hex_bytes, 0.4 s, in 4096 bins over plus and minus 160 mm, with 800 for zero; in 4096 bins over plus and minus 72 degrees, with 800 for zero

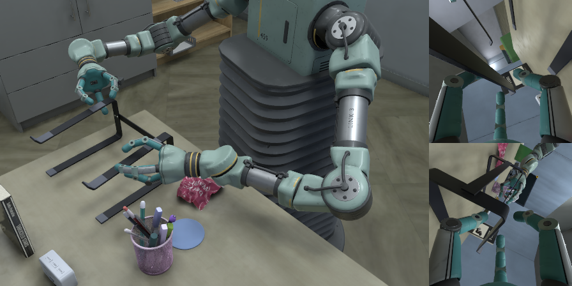R -314 663 1005, 41 18 -89, 0 -98 -20, 52, tips 0 -33 146, 30 17 146, -30 17 147. L -207 674 756, -99 10 13, 11 99 5, 52, tips 0 34 146, 30 -17 147, -29 -17 147. Camera 803, 0 63 78, 100 -1 0

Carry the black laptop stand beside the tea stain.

80280D78F800800800A1D8008008008008008008008008008047EF790800800800A1E800800800800800800800800800
